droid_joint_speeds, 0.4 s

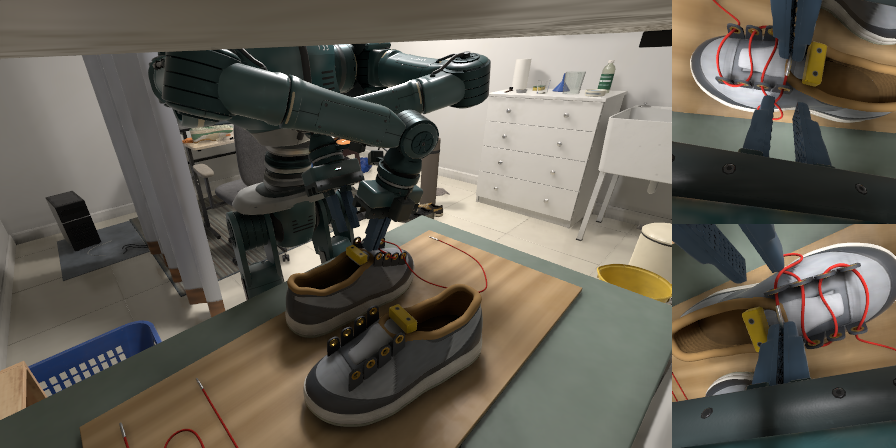R joints 93 7 -110 85 -74 86 74, 396 -22 133, -24 -20 -95, -3 98 -20, 2. L joints 85 5 -105 124 -127 95 -55, 328 -29 147, 48 0 -88, 6 -100 4, 20. Torso joints 491. Base. Camera 832 -354 447, -77 46 -45, 53 85 -6

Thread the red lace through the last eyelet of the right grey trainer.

[-0.06, -0.28, -0.03, -0.52, 0.24, 0.45, -0.20, 1.00, 0.02, 0.09, 0.17, -0.27, 0.39, -0.14, -0.37, 0.82, 0.000, 0.000, 0.000, 0.000]
